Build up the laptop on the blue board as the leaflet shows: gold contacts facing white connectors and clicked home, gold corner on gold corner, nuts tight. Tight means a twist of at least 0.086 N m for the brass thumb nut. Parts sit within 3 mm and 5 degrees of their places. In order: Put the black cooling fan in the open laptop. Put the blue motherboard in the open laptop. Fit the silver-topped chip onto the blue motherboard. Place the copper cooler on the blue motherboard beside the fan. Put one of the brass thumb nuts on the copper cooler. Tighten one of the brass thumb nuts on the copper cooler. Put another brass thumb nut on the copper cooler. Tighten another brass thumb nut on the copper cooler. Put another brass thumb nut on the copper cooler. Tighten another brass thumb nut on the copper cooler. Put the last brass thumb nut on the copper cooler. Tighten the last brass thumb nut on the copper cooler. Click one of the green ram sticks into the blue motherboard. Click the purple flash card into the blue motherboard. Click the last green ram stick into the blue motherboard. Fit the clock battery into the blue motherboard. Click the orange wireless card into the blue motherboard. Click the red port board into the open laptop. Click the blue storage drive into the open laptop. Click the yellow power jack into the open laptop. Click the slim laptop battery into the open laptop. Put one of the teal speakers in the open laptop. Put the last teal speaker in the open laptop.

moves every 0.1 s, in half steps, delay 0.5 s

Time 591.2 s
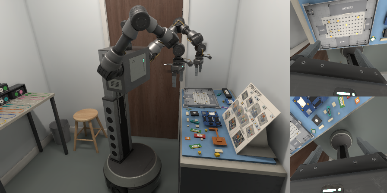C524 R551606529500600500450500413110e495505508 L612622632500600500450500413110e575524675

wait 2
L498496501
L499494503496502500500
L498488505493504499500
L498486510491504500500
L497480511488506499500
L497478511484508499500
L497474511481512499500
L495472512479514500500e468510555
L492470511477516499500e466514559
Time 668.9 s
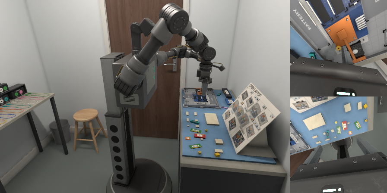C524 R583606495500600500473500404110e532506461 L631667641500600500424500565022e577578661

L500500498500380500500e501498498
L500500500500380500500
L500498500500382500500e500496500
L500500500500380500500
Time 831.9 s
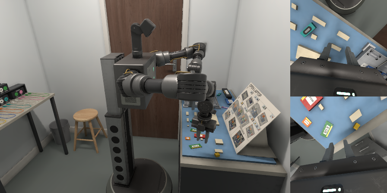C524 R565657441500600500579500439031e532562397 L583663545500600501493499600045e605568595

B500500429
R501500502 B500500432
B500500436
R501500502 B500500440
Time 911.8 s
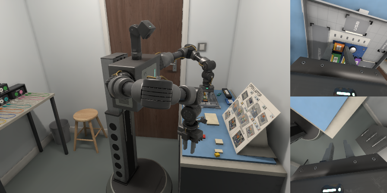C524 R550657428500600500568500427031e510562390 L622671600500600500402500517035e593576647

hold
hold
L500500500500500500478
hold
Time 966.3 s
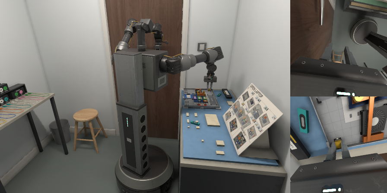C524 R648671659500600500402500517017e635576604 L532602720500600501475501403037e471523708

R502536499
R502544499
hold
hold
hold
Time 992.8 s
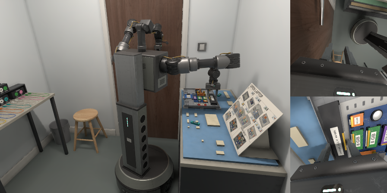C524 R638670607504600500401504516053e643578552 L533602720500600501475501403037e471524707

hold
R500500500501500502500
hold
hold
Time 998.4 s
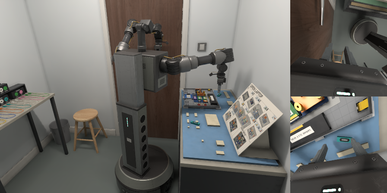C524 R661664632499600500540500592075e643574577 L533602720500600501475501403037e471524707

hold
hold
hold
hold
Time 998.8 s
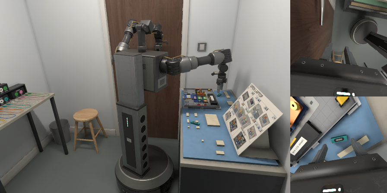C524 R664667635500600500562500578075e642577583 L533602720500600501475501403037e471524707

R500518500500498500500
R502536499
R502544499
R501536502
R498522501
R499510498
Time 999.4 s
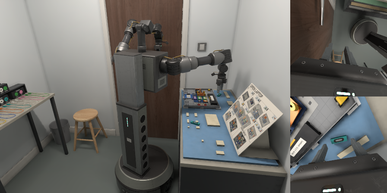C524 R664667635500600500562500578075e642577582 L533602720500600501475501403037e471524707

R500502500
hold
hold
hold
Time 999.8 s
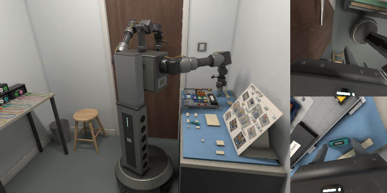C524 R664674635500600500562500579075e642581584 L533602720500600501475501403037e471524707

hold
R499498498500500500480
hold
R500500500
hold
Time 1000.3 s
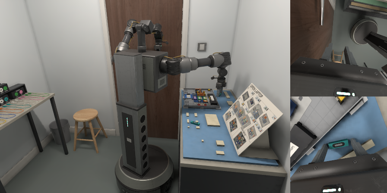C524 R664676635500600500562500579075e642582584 L533602720500600501475501403037e471524707

hold
hold
R500500500500500500495
hold
hold
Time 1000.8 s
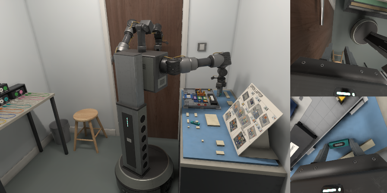C524 R664675635500600500562500579060e642582584 L532602720500600501475501403037e471524707

R500496500
R500490500
R498476501
R496460501
R480446506500496500500
R460442512500492500500
R429456524500486500500e495460503
R403474531500480500500e492460517
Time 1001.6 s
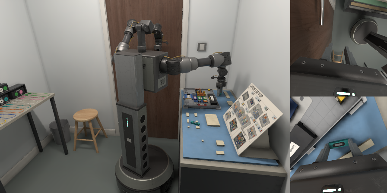C524 R664674635500600500562500579059e642581584 L533602720500600501475500403037e471524707

R389492536498476501500e491474530
R383498538498476501500e491488537
R383504538498478501500e488500544
R384504539501478502500e484498552
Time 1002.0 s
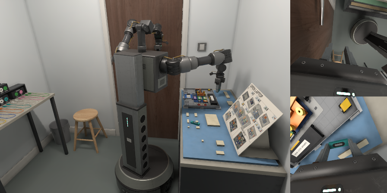C524 R657663638501600501558499582059e642574582 L533602720500600501475501403037e471524707

R383504538501476502500e479498558
R384500539501476502500
R383502538500476500500
R388500537498478501500
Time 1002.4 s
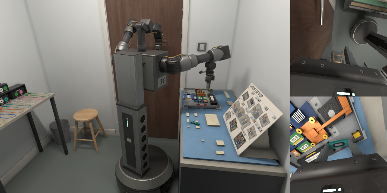C524 R635662645501600500544500590059e640571589 L533602720500600501475500403037e471523707

R400504531498480501500
R417506527501484502500
R445512518501488502500
R466518511
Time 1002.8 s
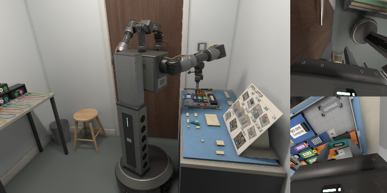C524 R612663653501600500529499596059e635570602 L532602720500600501475501403037e471524707

R486520504500496500500e491506516
R497514502
R501506502
R500502500
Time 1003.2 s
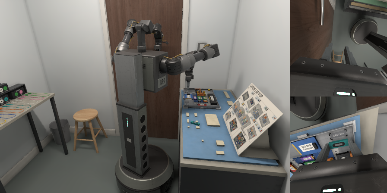C524 R595664658500600500517500598059e629572614 L532602720500600501475500403037e471524707

hold
hold
hold
R502512499
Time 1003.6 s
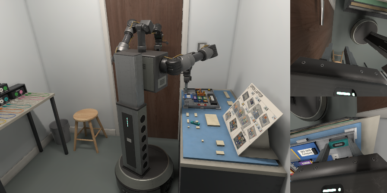C524 R593667659500600500516500599059e628573616 L533602720500600501475500403037e471524707

R503524498
R503526498
R502518499500502500500
R500510500
R500508500
hold
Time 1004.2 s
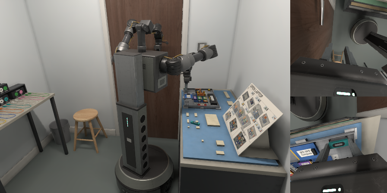C524 R593670659500600500516500599059e628575616 L532602720500600501475501403037e471524707

hold
hold
hold
hold
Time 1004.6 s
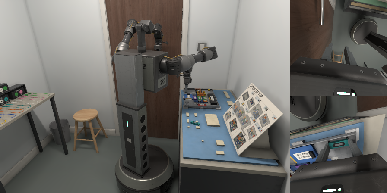C524 R593672659500600500516500599059e628577616 L532602720500600501475501403037e471524707

R500500500
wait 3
R500500500500500500510
R500500500500500500508
hold
hold
R500498500
R498494501
R497486499
R499472498
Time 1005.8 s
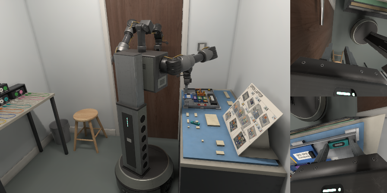C524 R593672659500600500516500599067e628577616 L532602720500600501475501403037e471524707

R498462489500506500500
R493460471500514500500
R487468451500526500500e508462476
R481480433500534500500e512462471
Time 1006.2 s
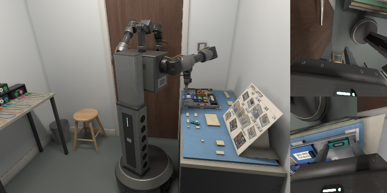C524 R593672659500600500516500599067e628576616 L533602720500600501475501403037e471524707

R480492427498538501500e512476471
R484498436498532501500
R489500455500524500500
R493498476500514500500
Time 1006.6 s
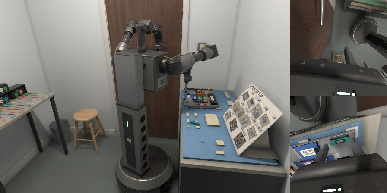C524 R592665655500600500523500597067e629570613 L532602720500600501475500403037e471524707

R496500486
R498500497498502501500
R499500498
hold
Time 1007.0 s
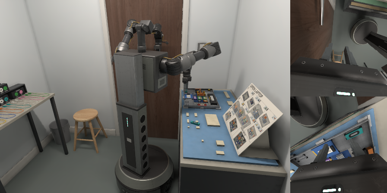C524 R589663642500600500544500590067e631567608 L532602720500600501475500403037e471524707

hold
B500500499
B500500493
B500500484
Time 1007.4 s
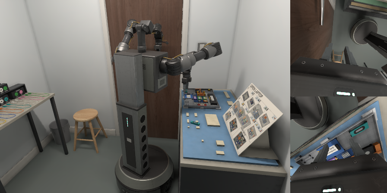C524 R588663640500600500549500587067e632567607 L532602720500600501475501403037e471524707

B500500473
L503500498 B500500463
R502500496 B500500454
L503498498 B500500446
R500500497 B500500439
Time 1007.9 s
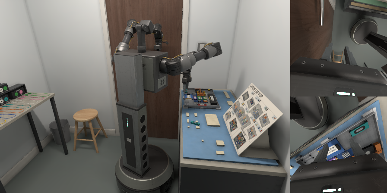C524 R588663639500600500549500587067e632567606 L533602720500600501475500403037e471524707

B500500432
L501500499 B500500426
B500500421
B500500418
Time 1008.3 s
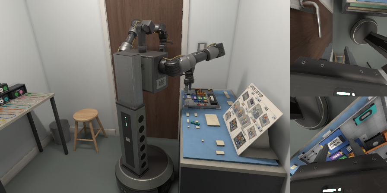C524 R594663627500600500559500581067e633567586 L548602713500600501463500407037e488524707

L500500497 B500500416
B500500415
B500500415
B500500416
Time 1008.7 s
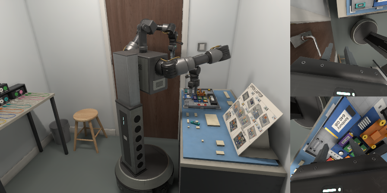C524 R599663608500600500572500570067e631567564 L569602701500600501448500414037e506524706

B500500417
B500500421
B500500427
B500500432
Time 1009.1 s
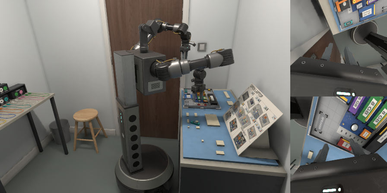C524 R600663577500600500588500548067e618567522 L597602674500600501427500431037e540524694

B500500439
B500500447
L500500504 B500500454
B500500463
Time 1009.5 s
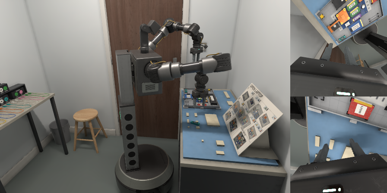C524 R596663554500600500596500529067e604567500 L612602650500600501415500448037e558524683

L498500504 B500500473
R500500502 B500500483
R502500504 L498498504
hold
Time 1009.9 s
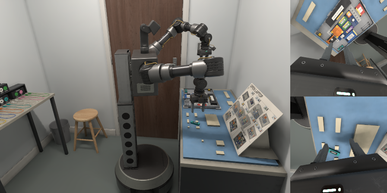C524 R588663535500600500599500511067e586567480 L621602626500600501407500464037e574524669

hold
hold
L500500500
hold
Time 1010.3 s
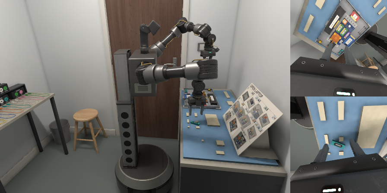C524 R583663526500600500600500503067e576567472 L624602615500600501404501472037e581524661

hold
hold
R498500496500512500508
R497502490500524500500
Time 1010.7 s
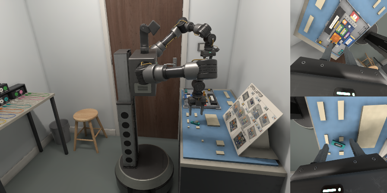C524 R583663527500600500600500503067e577567472 L624602615500600500404500472037e581524662

R495504484500540500500
R493504478500552500500
R493506476500562500500
R493508476500562500500
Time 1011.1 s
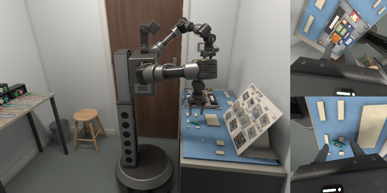C524 R583663527500600500600500502067e577567472 L624602615500600500404501472037e581524662

R495510482500550500500
R497510486500536500500e493504490
R498512492500518500500
R500510496
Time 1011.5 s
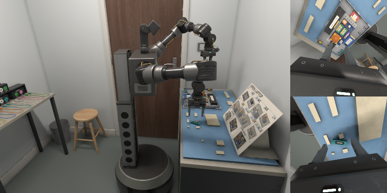C524 R582664523500600500595500467075e575569468 L624602615500600500404500472037e581524662

R500508500
R500502500500500500500
hold
hold
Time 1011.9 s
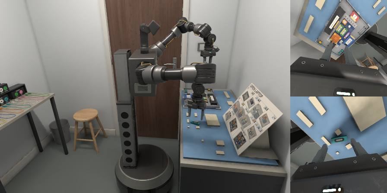C524 R581666520500600500582500443075e573570466 L624602615500600501404501472037e581524662

hold
R500518500
R500534500
R498540498
R500530498500500498500
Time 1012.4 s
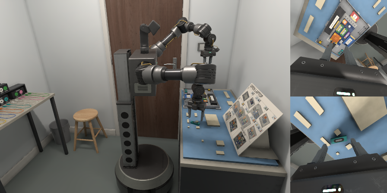C524 R581667519500600500582500443075e573571466 L624602615500600501404501472037e581524662

R500518500
R500510502
hold
hold
hold
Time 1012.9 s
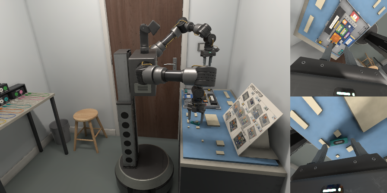C524 R581673519500600500582500443075e574577466 L624602615500600501404500472037e581524662

hold
hold
R500500500500500500480
hold
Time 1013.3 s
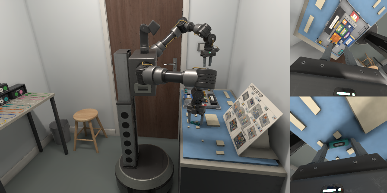C524 R581675519500600500582500443075e574578466 L624602615500600500404501472037e581524662

hold
hold
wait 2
R498500500500500500495
hold
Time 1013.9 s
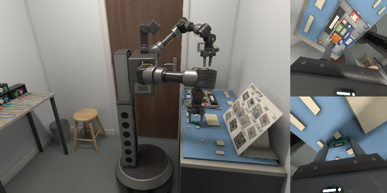C524 R581675519500600500582500443059e574578466 L624602615500600501404501472037e581524662

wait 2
R500496500
R500490500
R500478502
R500464504500498500500
R501450512500492500500
R499442522500482500500e503450518
R499454544500464500500e518456541
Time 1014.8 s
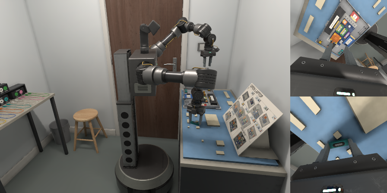C524 R581674519500600500582500443059e574577466 L624602615500600501404501472037e581524662

R500470566500448500500
R501488584500434500500
R503498594500428500500
R502502598500424500500
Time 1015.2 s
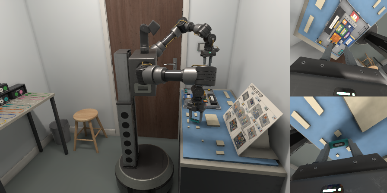C524 R581667521501600500584500446059e574570467 L624602615500600501404501472037e581524662

R502502598500424500500e538498600
R502502596500422500500e530496598
R502502596500422500500e524496599
R502502598502424500500
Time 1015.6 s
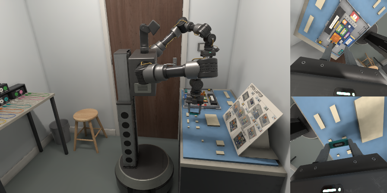C524 R581661532501600500597499474059e579566477 L624602615500600501404501472037e581524662

R502500598502424500500
R502502596500424500500
R502502596500422498500
R499502592500426500500
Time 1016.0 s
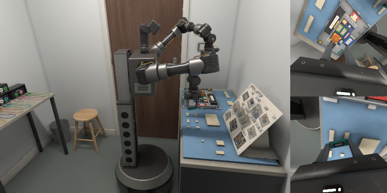C524 R582662551500600500596500527059e587566497 L624602615500600501404500472037e581524662

R501502584502434500500e495492582
R502502568502444500500e492492569
R501504554502456498500
R500512534500472500500
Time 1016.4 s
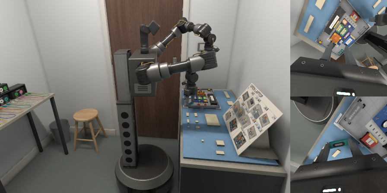C524 R582662573500600500565500576059e591567521 L624602615500600501404501472037e581524661

R499518520500484500500
R500520506
R500514502
hold
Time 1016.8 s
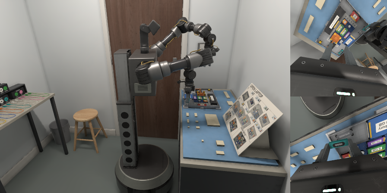C524 R582663589500600500526500597059e589566535 L624602615500600500404501472037e581524662

hold
hold
hold
R500500498
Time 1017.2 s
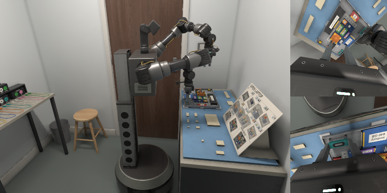C524 R582666592500600500516500599059e589568539 L624602615500600500404501472037e581524662

hold
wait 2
R498512500500498500500
R498524500
R498526500
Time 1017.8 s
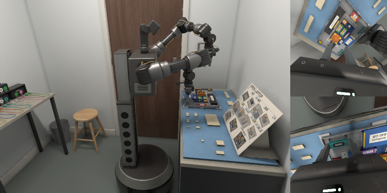C524 R582667592500600500516500599059e589568539 L624602615500600500404501472037e581524662

R500520500
R500512498
R500506498
hold
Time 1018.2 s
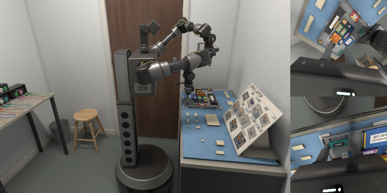C524 R582669592500600500516500599059e590570539 L624602615500600500404501472037e581524662

hold
hold
hold
hold
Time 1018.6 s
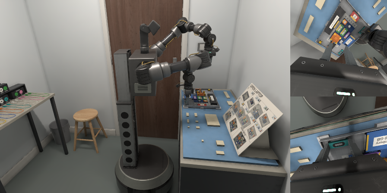C524 R582672592500600500516500599059e590572539 L624602615500600500404501472037e581524662

R500502500500500500510
R500502500500500500508
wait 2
R500498500
R498492500
R500482500
R500468498
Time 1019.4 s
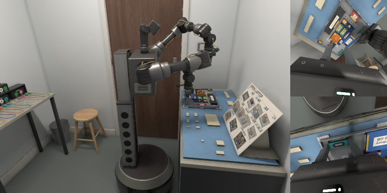C524 R582672592499600500516500599069e590572539 L624602615500600501404501472037e581524662

R503456484
R504444462
R508440437
R511440415
